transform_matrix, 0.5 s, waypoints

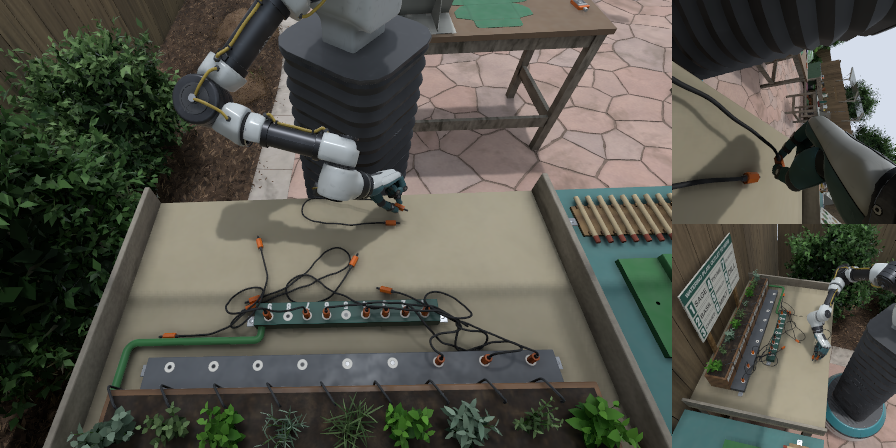R 302 -247 50, 57 20 -79, -24 97 8, 4, tips 15 33 124, 16 58 126, 6 44 65, -10 42 58, -21 41 52. Base. Camera 553 -738 758, -39 41 -83, 76 64 -4
matrix: -0.784 -0.239 0.573 0.302 -0.145 0.968 0.205 -0.247 -0.604 0.077 -0.793 0.050; gripper: 0.004; thumb: 0.015 0.033 0.124; index: 0.016 0.058 0.126; middle: 0.006 0.044 0.065; ring: -0.010 0.042 0.058; little: -0.021 0.041 0.052
base: 0.000 0.000 0.000

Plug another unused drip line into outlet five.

matrix: -0.834 0.285 0.473 0.328 0.326 0.945 0.006 -0.264 -0.445 0.160 -0.881 0.060; gripper: 0.000; thumb: 0.017 0.047 0.120; index: 0.018 0.043 0.120; middle: 0.006 0.044 0.063; ring: -0.010 0.042 0.057
